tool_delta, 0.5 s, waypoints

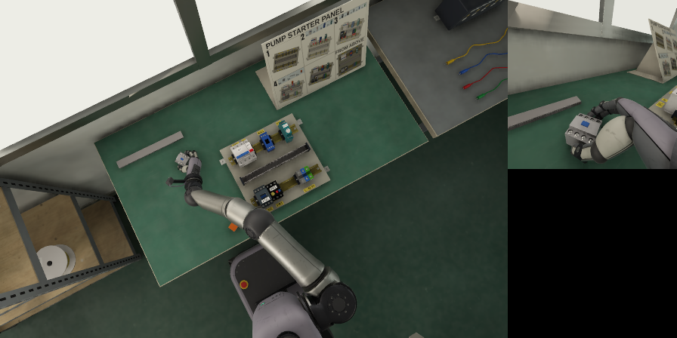R -272 1179 231, -62 71 35, 49 0 87, 45, tips 13 10 104, 20 68 105, 5 68 105, -8 34 55. Base. Camera 1204, 0 99 16, 100 0 0

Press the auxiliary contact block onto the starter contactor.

R500500500500500500480t501519497i499490499m500490498r500500497 B500500500
